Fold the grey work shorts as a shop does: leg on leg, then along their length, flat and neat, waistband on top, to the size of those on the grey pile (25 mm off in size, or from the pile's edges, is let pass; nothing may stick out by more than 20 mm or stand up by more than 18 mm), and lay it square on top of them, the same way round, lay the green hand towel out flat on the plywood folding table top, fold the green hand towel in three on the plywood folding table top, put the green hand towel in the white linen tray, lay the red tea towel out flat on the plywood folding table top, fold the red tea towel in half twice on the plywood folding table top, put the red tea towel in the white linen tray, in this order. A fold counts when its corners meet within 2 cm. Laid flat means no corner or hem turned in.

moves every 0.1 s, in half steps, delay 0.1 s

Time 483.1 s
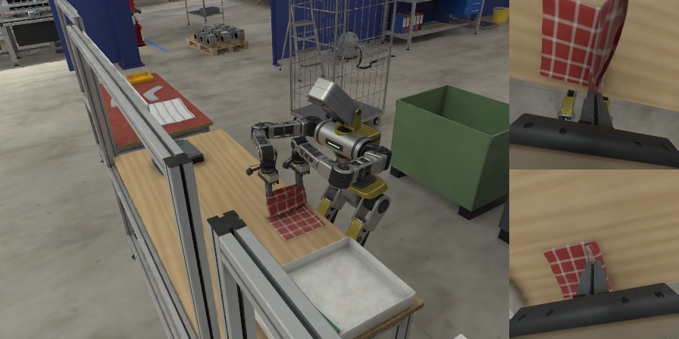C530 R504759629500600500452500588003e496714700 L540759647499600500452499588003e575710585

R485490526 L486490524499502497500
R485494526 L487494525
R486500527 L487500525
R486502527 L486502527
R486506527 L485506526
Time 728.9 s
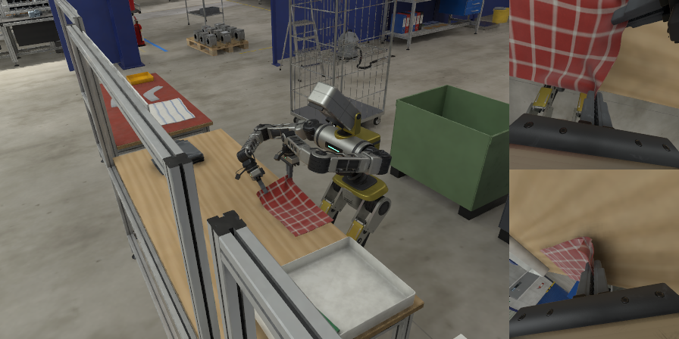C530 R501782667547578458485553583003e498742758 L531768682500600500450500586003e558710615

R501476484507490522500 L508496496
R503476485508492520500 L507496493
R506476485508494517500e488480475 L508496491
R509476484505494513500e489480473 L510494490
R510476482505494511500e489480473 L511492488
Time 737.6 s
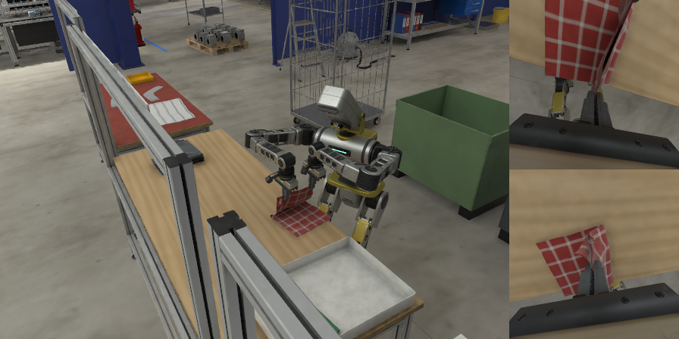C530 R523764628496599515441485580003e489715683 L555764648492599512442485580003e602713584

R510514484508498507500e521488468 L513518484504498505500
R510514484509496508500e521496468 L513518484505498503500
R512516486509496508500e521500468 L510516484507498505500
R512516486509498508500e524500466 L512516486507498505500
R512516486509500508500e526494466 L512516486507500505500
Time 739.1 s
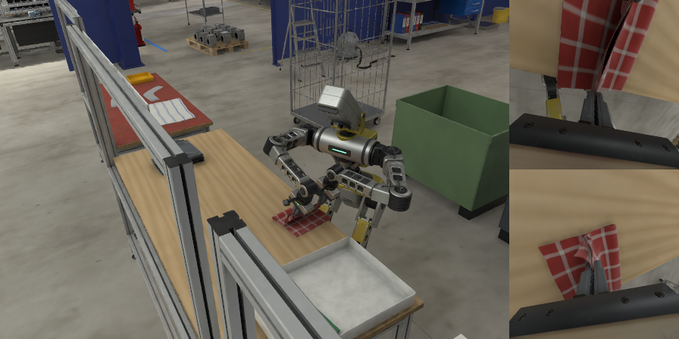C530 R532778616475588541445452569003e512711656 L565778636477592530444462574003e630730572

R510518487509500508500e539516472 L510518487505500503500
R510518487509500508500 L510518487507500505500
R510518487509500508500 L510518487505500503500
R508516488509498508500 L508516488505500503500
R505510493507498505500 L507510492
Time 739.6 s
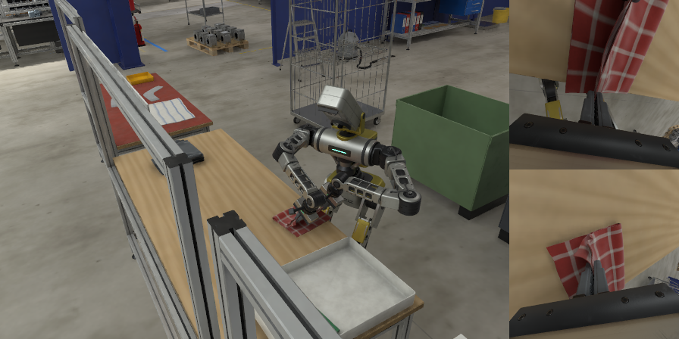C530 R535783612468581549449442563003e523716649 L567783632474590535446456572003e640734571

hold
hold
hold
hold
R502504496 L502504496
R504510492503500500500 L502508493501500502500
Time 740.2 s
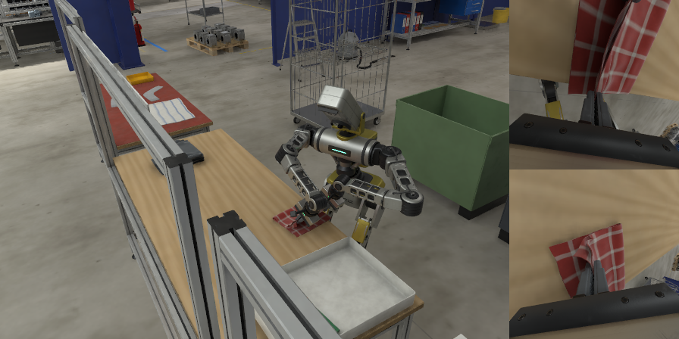C530 R536784612467580550449440562003e526718647 L568784632473589536446455571003e642736571

R505512491504500502500 L504512492
R505510491503500503500 L505512491501500502500
R505510491503500503500 L505510491501500502500
R505510491 L504508492
R502506493 L502506496
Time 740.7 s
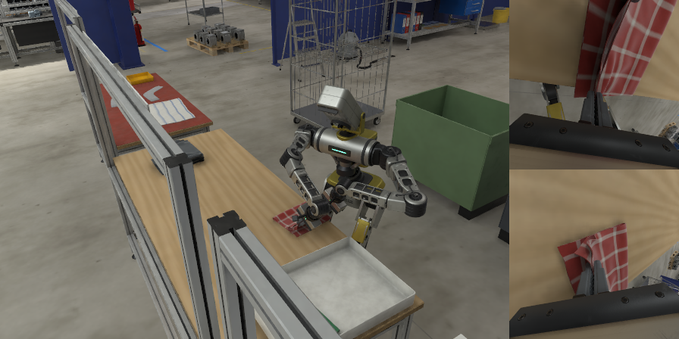C530 R537787609466578553450437560003e531722645 L569787629472588537447453571003e646737571

hold
hold
hold
R503506500501500502500 L502506499
R504512499 L506512498
R506514498503500500500 L507514497
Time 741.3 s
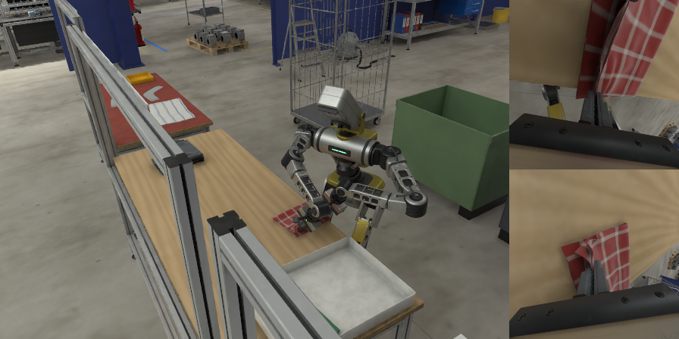C530 R538788609465577553451437560003e533723644 L569788629472588537447453571003e647738572

R506512498503500500500 L506512498
R503508500501500502500 L503508500
hold
hold
hold
R498496504500500500515 L497498505503500500515
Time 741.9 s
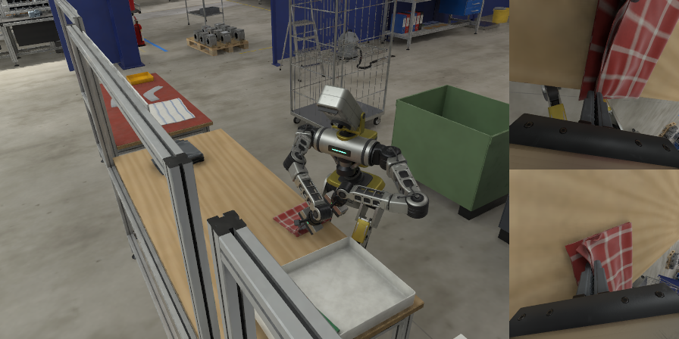C530 R538791608465576554451436559003e535726643 L570791628472588537447453571003e648739572

R495492507 L493494511
R497492505
hold
R505500493497500497500 L505500493
R510500484495500497500 L512500486497500500500
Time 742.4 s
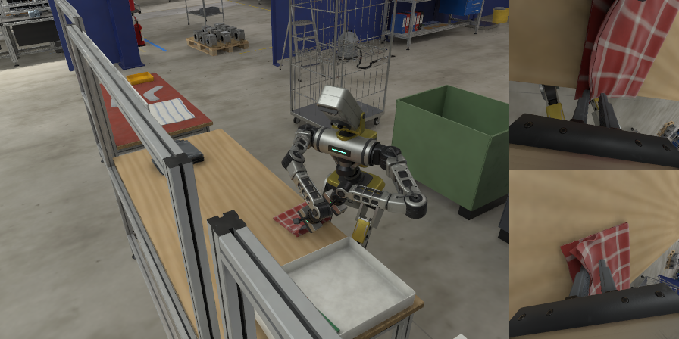C530 R538789609465576554451436559018e533724644 L570790630472588538447452570018e647739572

R513500482495500497500 L512500483
R513500482495500497500 L512498483499500498500
R513500482493500495500 L512498483497500497500
R513500482492500493500 L513498484497500497500
R513500482492502493500 L512498486495500497500
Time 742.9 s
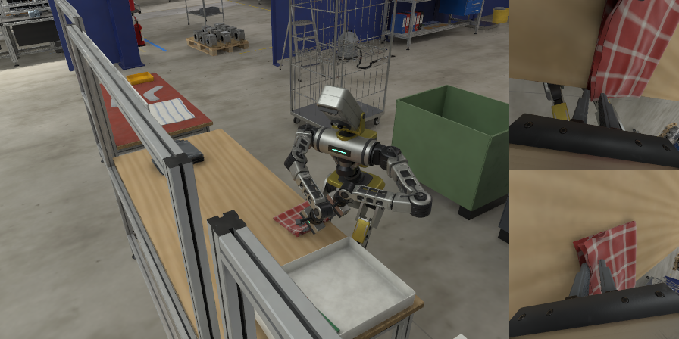C530 R541789605468580550449441562018e536725643 L573790625473589537446454571018e652738572

R513500482491502495500 L510498484493500495500
R513498482489500493500 L512498483493500495500
R513496482489500493500 L512496486493500495500
R512492486491500492500 L511490488491500492500
R510486490492500493500 L507484489489500493500
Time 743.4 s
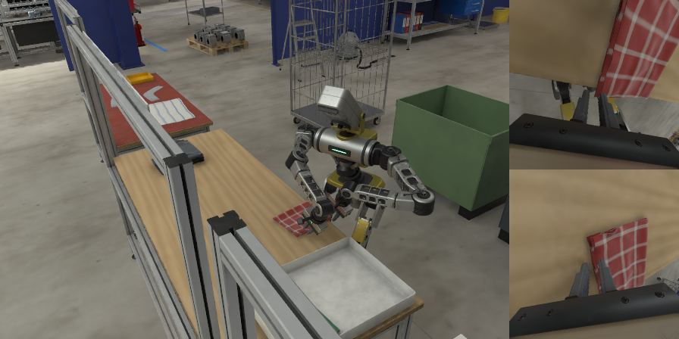C530 R545789600473586543446450568018e537724643 L576789621476592532445461573018e654736572

R505482493493502495500 L504482492491500495500
R503480495495500497500 L505482496493500495500
R500480497495500497500 L502480499495500494500e486476496
R502480499 L502480499495500494500e485480497
R502480499497500497500 L500482497495500497500e489486499
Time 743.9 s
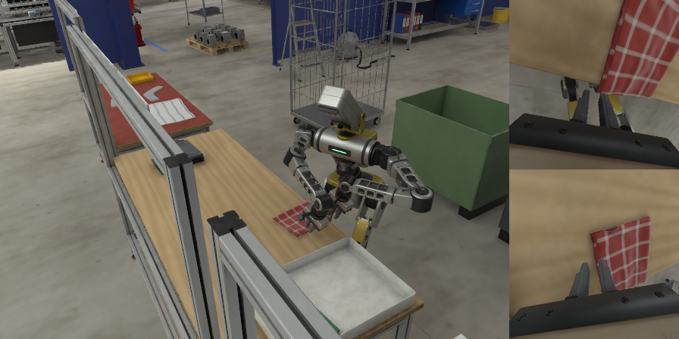C530 R546784598478590537444457571018e534720644 L577784619482595524443470576018e651731571

R502482499497500497500 L502484499496500498500
R500488500 L500488500
L500496500499500498500
hold
hold
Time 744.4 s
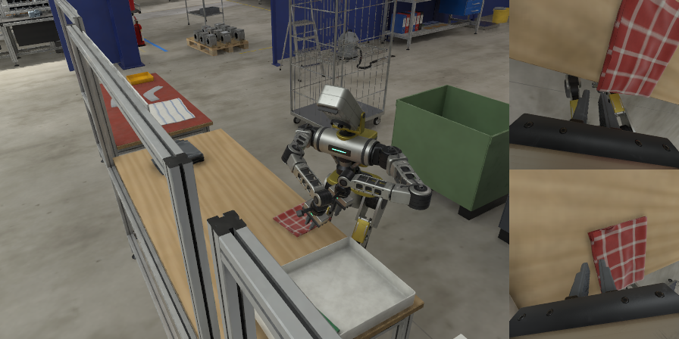C530 R547780597479591536443459572018e533717644 L578780619484596521442474577018e649728571

hold
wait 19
R496502524491500495521
R492504550482500491540
R489502560481502489532
R494506559480502488528
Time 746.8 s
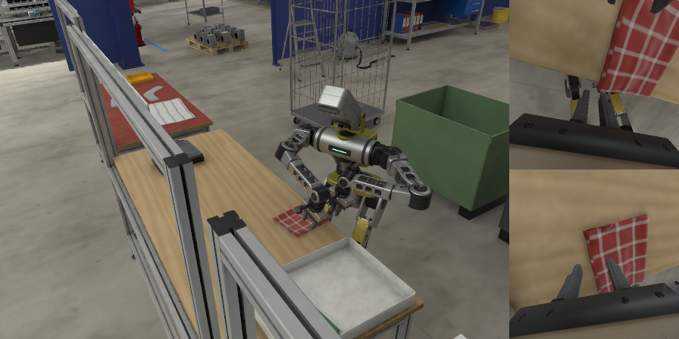C530 R546781603482594530442466574057e523713649 L578780619484596521442474577018e649728571

R494508556479500486500
R489510557479500486509
R491516556480500488500
R493522555483500488505
R490530552484500490500
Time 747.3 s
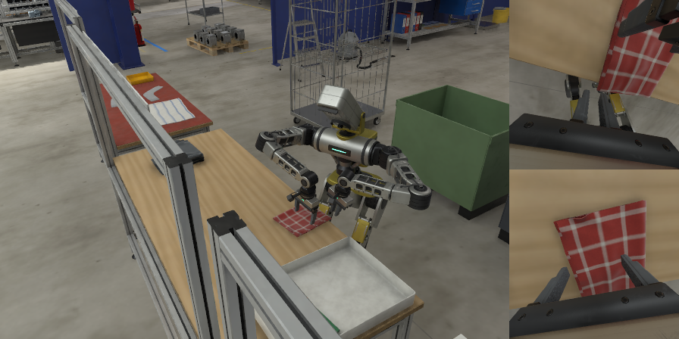C530 R543784619494599510440488579094e502709666 L578780619484596521442474577018e649728571

R489534544485502491500
R496520527
R499506508499500498500
hold
hold
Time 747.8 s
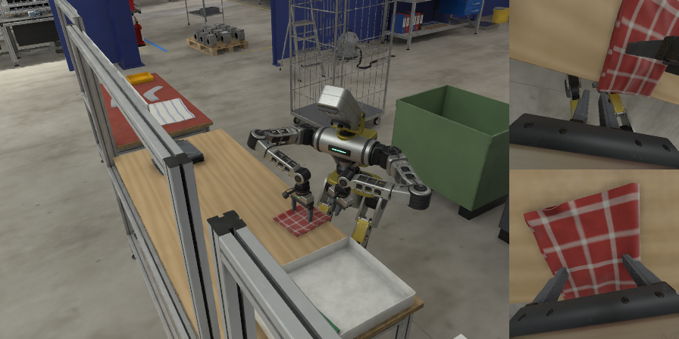C530 R542789628500600499440500580099e493711676 L578780619484596521442474577018e649728571

R500500500
R500502500
R500504500
R500506500
R500506500
R500506500
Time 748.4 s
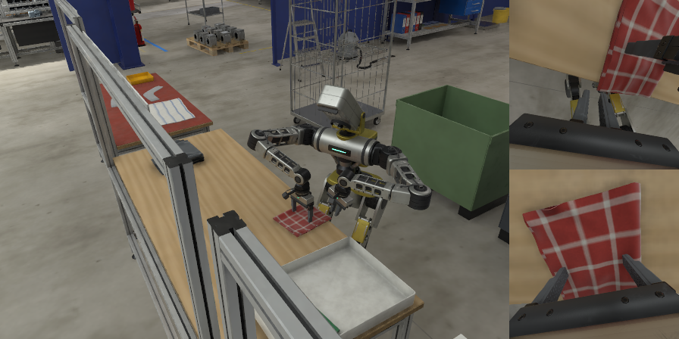C530 R542790628500600500440500580099e493712676 L578780619484596521442474577018e649728571

R500506500
R500506500
R500506500
R500506500
R500506500
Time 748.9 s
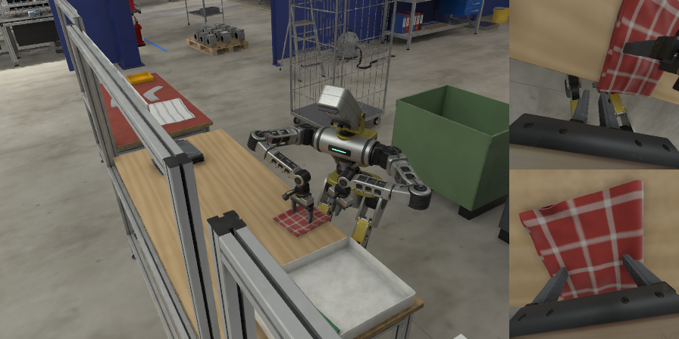C530 R542792628500600500440500580099e493713676 L578780619484596521442474577018e649728571

R500506500
R501506502
R501506502
R500508500502500499500
hold
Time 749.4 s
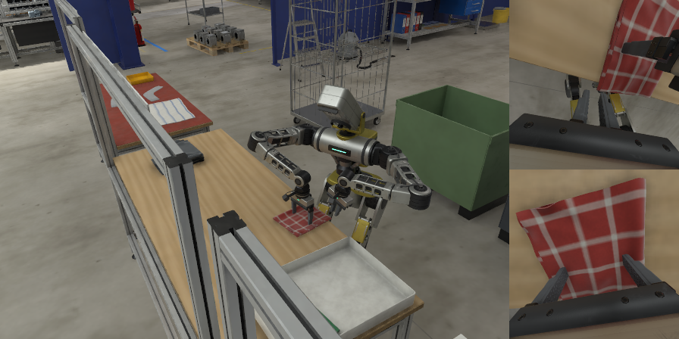C530 R542793628500600499440500580099e493713675 L578780619484596521442474577018e648728571

R500500500500500500500
hold
hold
hold
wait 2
R501502502
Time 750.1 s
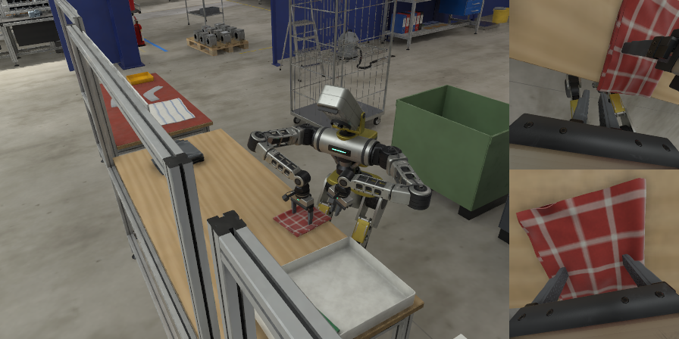C530 R542793628500600499440500580099e493713675 L578780619484596521442474577018e649728571

R501504502
R500506500
hold
R500506500
R500508500
hold
R499508498502502499500
R497506500502504499500
R496506498500504500500
R495508497500506500500
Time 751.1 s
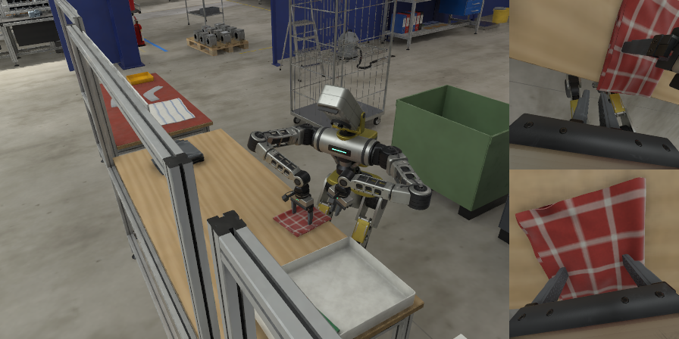C530 R542793628501600500441501581099e493714676 L578780619484596521442474577018e649728571

R493508498501506502500
R492506496501506502500
R492506496500506500500
R493508498500506500500
hold
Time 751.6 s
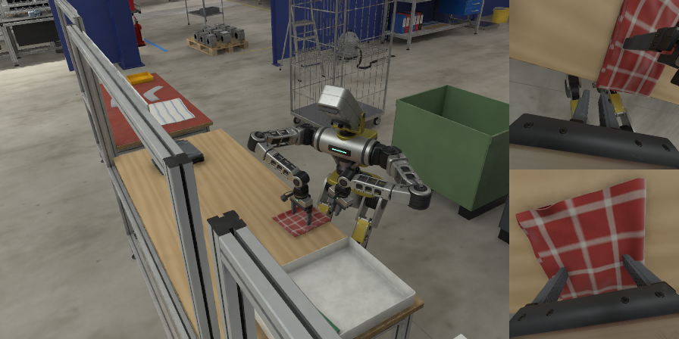C530 R541793627501600500445501584099e493714676 L578780619484596521442474577018e649728571

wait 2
R494506499501502502500
R492508499501506502500
R490508498
R490508498500506500500
R490508498500506500500
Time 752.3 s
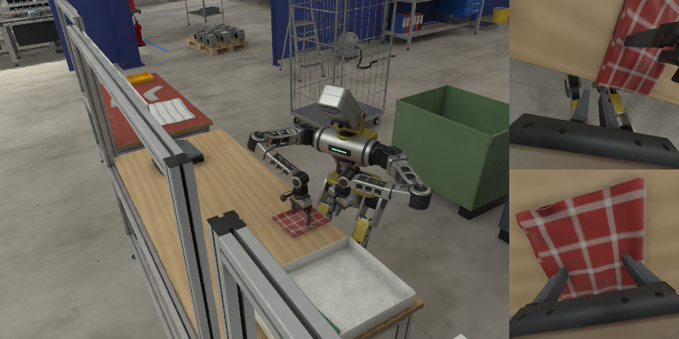C530 R540793626501600500447500585099e493714676 L578780619484596521442474577018e649728571

R490506498500506503500
R490508498500506503500
R492508496500506500500
hold
hold
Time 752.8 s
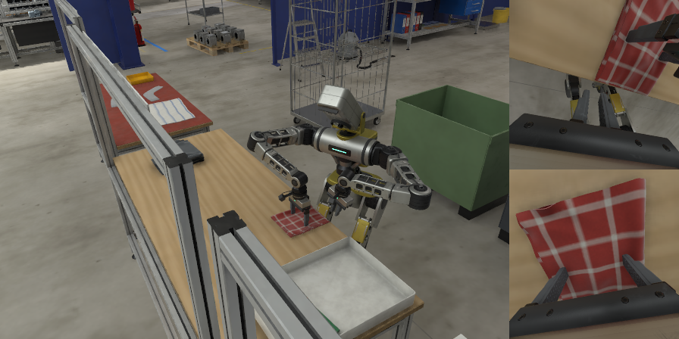C530 R538793626501600500452501588099e492714676 L578780619484596521442474577018e649728571

hold
R497506500
R498502501
R498496501
R498490501
R500480500
R502472499
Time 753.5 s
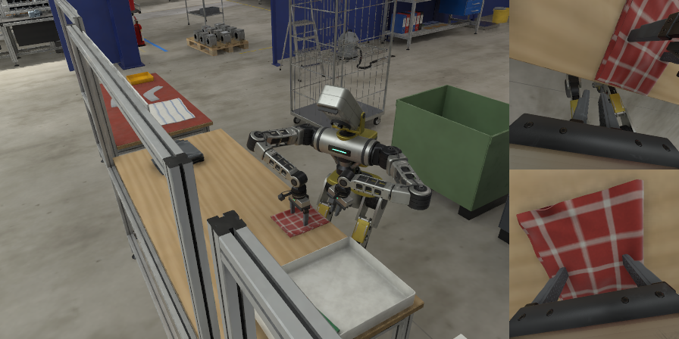C530 R538792626501600500453500588099e492714677 L578780619484596521442474577018e648728571

R502464499
R500462500
R500474500
hold
hold
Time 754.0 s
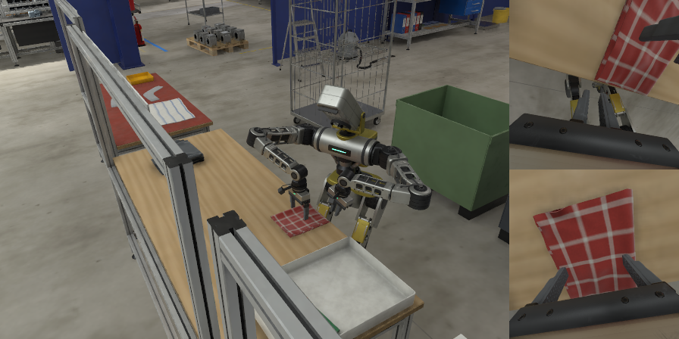C530 R538784626501600500453501588099e492709679 L578780619484596521442474577018e649728571

hold
B497500500
B487500500
B472500500
B459500500
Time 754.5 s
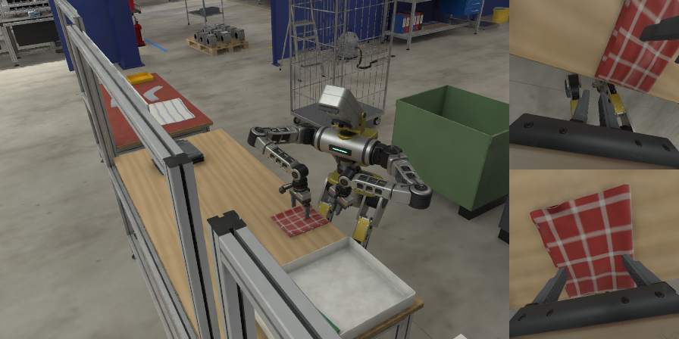C530 R540784628501600500453500588099e494709680 L580781622485596521442474577018e650728573

B449500500
B443500500
B441500501
B443500501
B449500500
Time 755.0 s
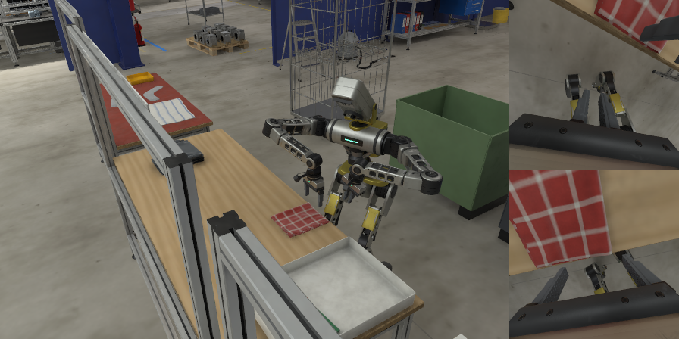C530 R560783652501600500452501588099e511709702 L599780645484596521442474577018e668728595

B458500500
B470500500
B483500500
hold
hold
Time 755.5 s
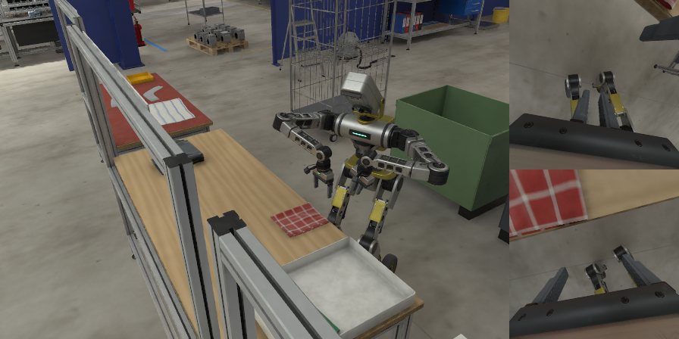C530 R571783666500600499452501588099e524709718 L610780659484597521442474577018e681728611

hold
hold
hold
hold
R497500505501488507500 L499500486506490501506
R493498511501474514500 L497500474510480500511
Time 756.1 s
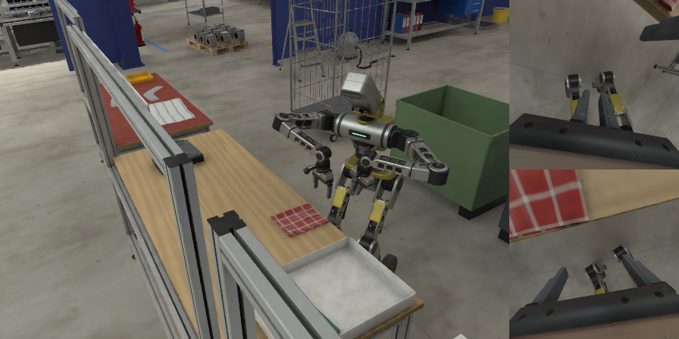C530 R570784665501600500452501588099e524709718 L609780658484596521442474577018e680728611

R495496509502470519500 L496500470513478500500
R495498509502470519500 L495502468513478500505
R495500509501470517500 L493502469512478498500
R493498508501470517497 L493500472512478498506
R493498508504470517500 L493500472513478500500
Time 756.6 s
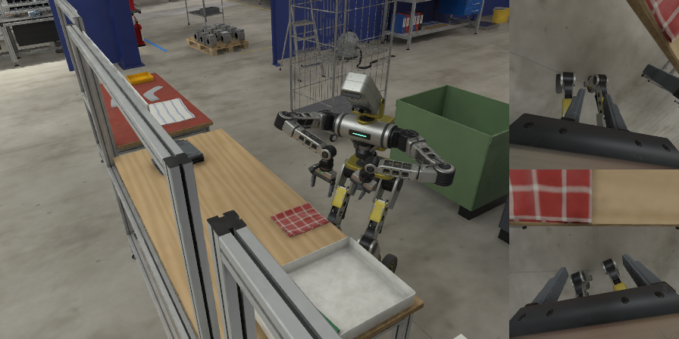C530 R569783668485599499431490572099e527706715 L608781651480594528428466560034e688730612

R495500507504470517500 L493502472513478500505
R497500505501470517500 L490502475513476500500
R495500504501470517500 L488502476513476500505
R495500504501470517500 L488502476512478498500
R496498501501470517500 L487502477512478498506
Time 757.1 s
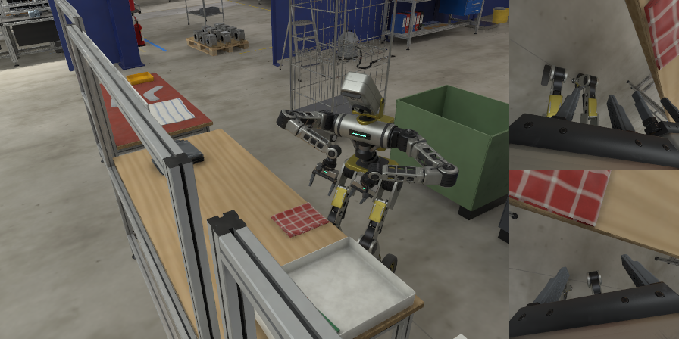C530 R567783670469595494416476549096e530703712 L606781643473590534417460538050e692732613

R496498501502470519500 L485502481511478501500
R497500500502470519500e519484485 L483502483511478501505
R497502500501472517500 L483502485511478501500
R497500500501472517497 L482502487508478504504
R497502500498472520500 L480504488504478512500
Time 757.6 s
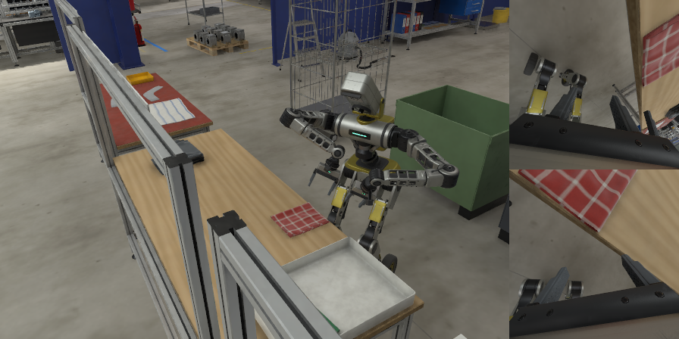C530 R566783670456589485411460524096e534700709 L602781638466586538411457515061e692733613

R498504497496472521500 L477506488498478520504
R497506493495474522500 L477510488495480522500
R497510493493474521496 L477512488495480522504
R497514490493474521500 L476516489496478521500
R497516490495474522500 L474518487495478522505
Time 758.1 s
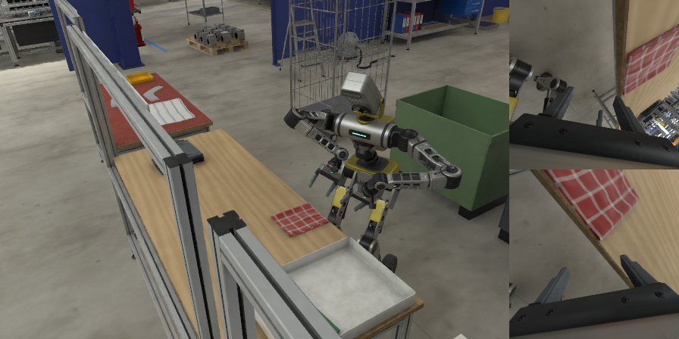C530 R565784669446578468418443502092e540699704 L595784635445578528418443498073e697736615

R496518488495474522500 L474518487496478524500
R494518487495474522500e530508473 L474520487496478524504
R495520484495474522500e532510472 L473522488495480522500e501518504
R496522483493474521497e530518473 L473524488496480521504
R496524483493474521497 L471524490496478521500
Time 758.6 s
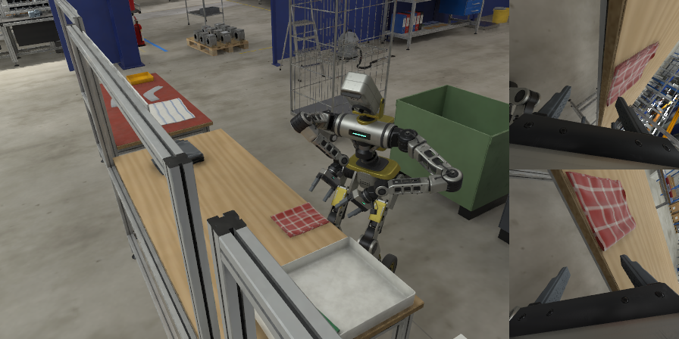C530 R564789665441563450433427487092e548702696 L588789631425565512434427485082e700741616

R495524481495474522500 L471526490495478522504
R495524478495474522500e517536479 L471526490495478522500
R497524480495476519500e500546487 L471524490496480521500
R498516488497484512500 L482514494497488512500
L495504497498494504500
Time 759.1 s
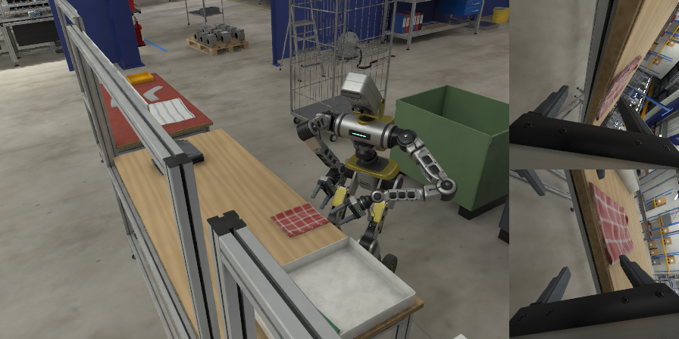C530 R563796659444548433454414477089e553711690 L580796629413549494454415476090e698757621

L500500497498498501500
hold
hold
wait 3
R497500500
hold
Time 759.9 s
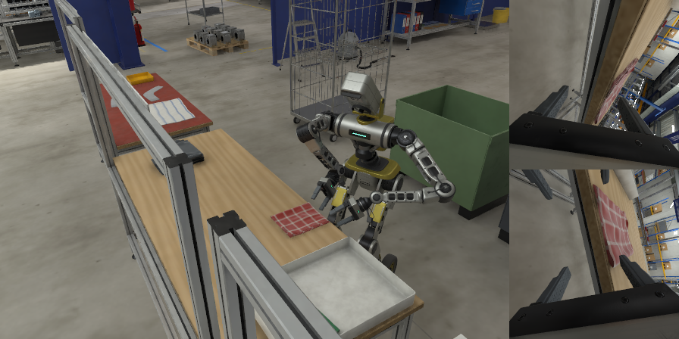C530 R563797659445547431456413476089e553712690 L579797628412547491456413476090e698760623

hold
hold
R486500488500500500508 L484500493500500500507e487514503
R471502477500500500515e476498514 L468502485500500500515e473522501
R466506476e461504521 L461508483
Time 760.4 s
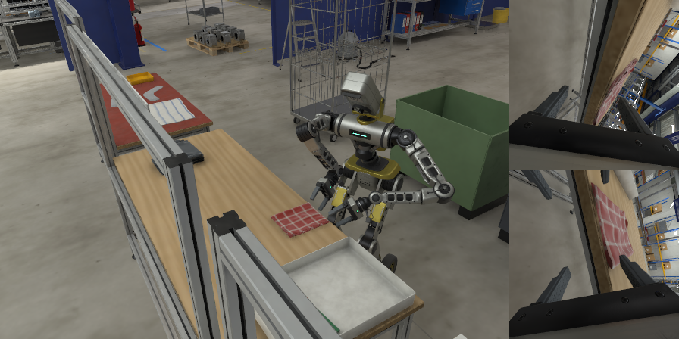C530 R560797657445547431456413476102e552711690 L577797627412547492456413476103e697761623

R467510478e459512523 L462510482498500501500
R468514479e463522522 L465514482
R472520484e467526519 L472520484
R483514491e479518512 L483514491
R494504499 L496504498
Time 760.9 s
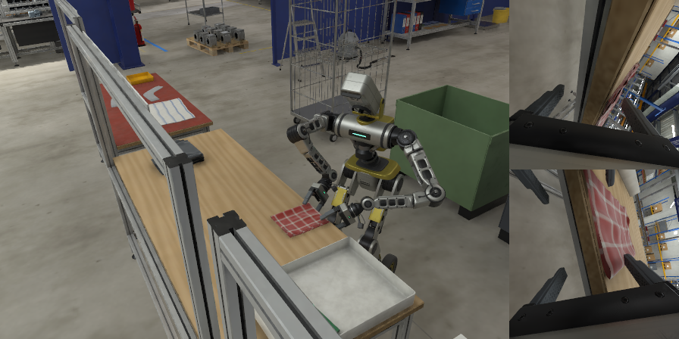C530 R552801652445547431456413476104e542715696 L568801623412547491456413476105e688764622

hold
hold
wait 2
R502500499
R503498498
hold
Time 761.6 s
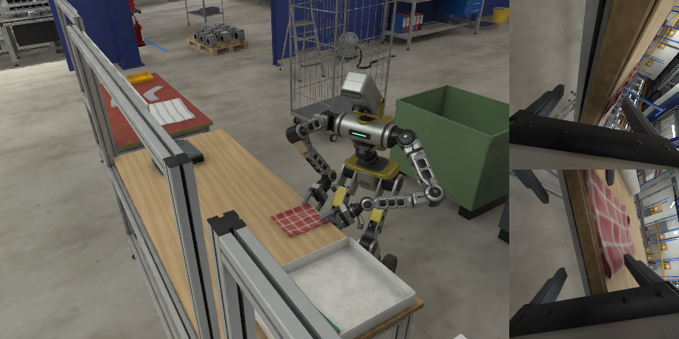C530 R552801652445547431456413476104e541716697 L568801622412547491456413476105e687764622

R500500500
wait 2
R500502500 L500502500
R500504500 L500504500
R500504500 L500504500
R500506500 L499504498
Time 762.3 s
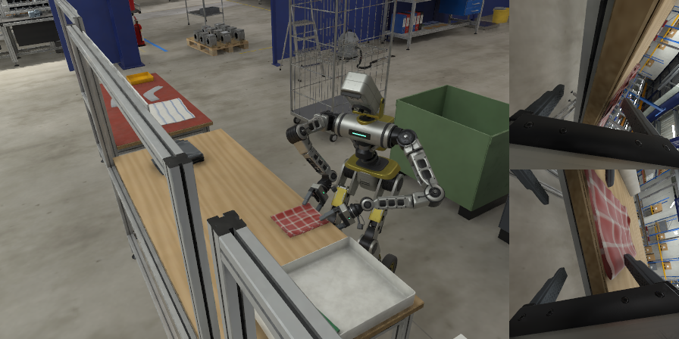C530 R552801652445547431456413476104e541716696 L568801622412547491456413476105e687765622

R500506500 L499506498e499510506
R500506500 L500506500e501514507
R500504500 L501504502e502510506
R498504501 L500504500e500504503
R498506501e494510502 L500506500e498502501
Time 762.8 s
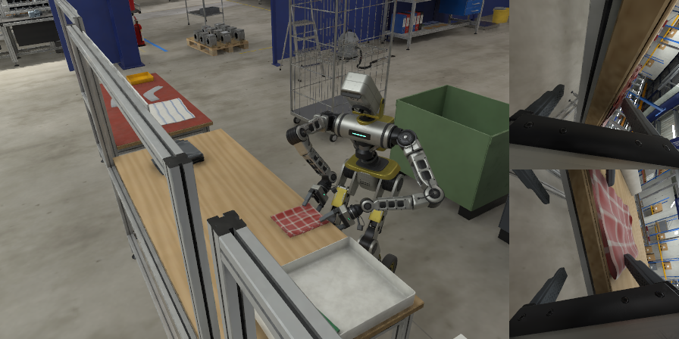C530 R552802652445547431456413476104e541718696 L568803622412547491456413476105e687767623

R500506500e493512503 L500506500e498502501
R500506500 L500506500e498502501
R500506500 L500506500e498502501
R498508501 L500506500502500499500e498502501
R498508501 L500506500e498502501
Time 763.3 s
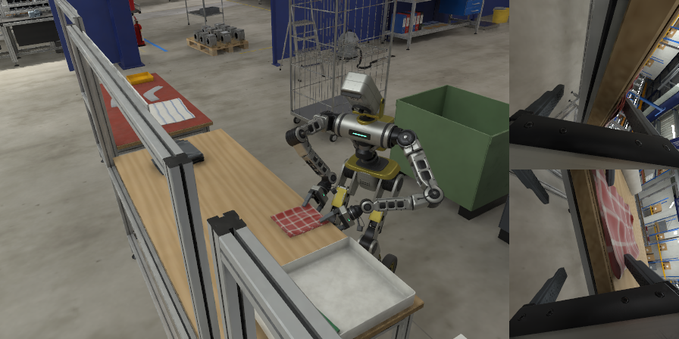C530 R552804652444546431457413477105e540720697 L567804622412546491457413477105e687767624

R500510500 L500510500e498502501
R500512500 Le498502501
R500500500502500499500 L500500500
hold
hold
